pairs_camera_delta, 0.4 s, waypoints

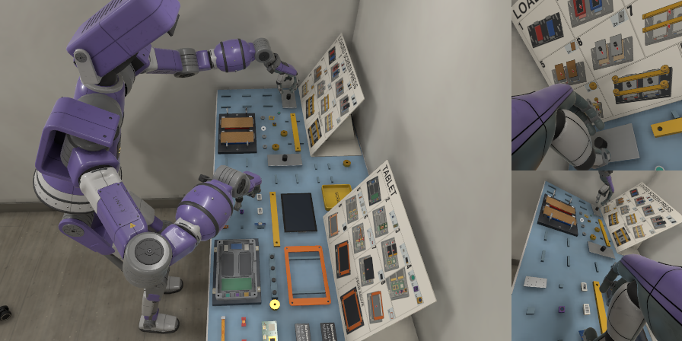R -32 86 1268, -1 67 74, 47 -65 60, 36, tips 15 11 112, 15 82 114, 6 43 74, -10 40 66. L 126 -329 1716, 0 69 73, -93 26 -25, 27, tips 15 -26 124, 24 -68 125, 6 -68 125, -10 -40 66. Base. Camera 1112, 0 -68 -74

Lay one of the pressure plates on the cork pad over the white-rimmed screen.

R: position x=+0 y=+0 z=+0 thumb thumb_x=+0 thumb_y=+0 thumb_z=+0 index index_x=-1 index_y=+0 index_z=-1 middle middle_x=+0 middle_y=+0 middle_z=+0 ring ring_x=+0 ring_y=+0 ring_z=-1 | L: position x=+14 y=-10 z=+24 rotation rx=+1.0 ry=-7.2 rz=-8.0 grip=-1 thumb thumb_x=+0 thumb_y=+0 thumb_z=+0 index index_x=+0 index_y=+0 index_z=+0 middle middle_x=+0 middle_y=+0 middle_z=+0 ring ring_x=+0 ring_y=+0 ring_z=+0 | base forward=+0 left=+0 turn_left=+0.0
